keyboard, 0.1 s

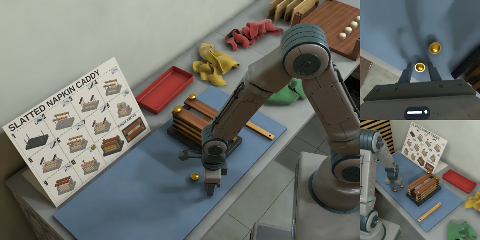R 92 1061 709, -1 100 0, 1 0 100, 41. Base. Camera 1091, 0 73 68, 100 0 0

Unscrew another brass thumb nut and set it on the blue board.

-
